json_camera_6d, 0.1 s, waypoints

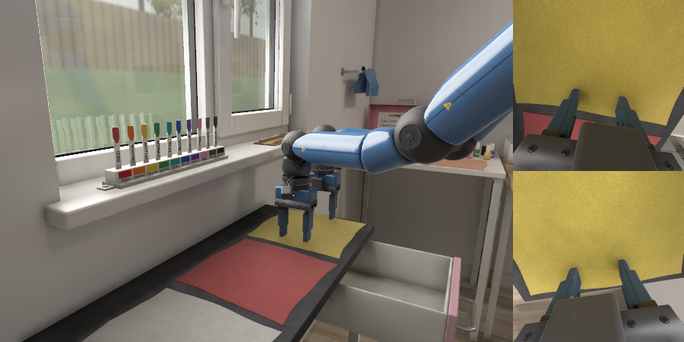R 191 123 1062, 0 97 23, -86 -12 49, 57. L 98 158 909, 0 98 22, 86 11 -50, 55. Base. Camera 1163, 0 -97 -23
{"right": {"position": [0.191, 0.123, 1.062], "rotation": [-0.508, 0.194, -0.839, -0.861, -0.117, 0.495], "gripper": 0.057}, "left": {"position": [0.098, 0.158, 0.909], "rotation": [0.510, -0.190, 0.839, 0.860, 0.114, -0.497], "gripper": 0.055}, "base": [0.000, 0.000, 0.000]}

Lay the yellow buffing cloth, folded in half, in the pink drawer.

{"right": {"position": [0.191, 0.126, 1.062], "rotation": [-0.511, 0.190, -0.838, -0.860, -0.128, 0.495], "gripper": 0.058}, "left": {"position": [0.097, 0.162, 0.909], "rotation": [0.509, -0.195, 0.838, 0.861, 0.110, -0.497], "gripper": 0.055}, "base": [0.000, -0.001, 0.000]}
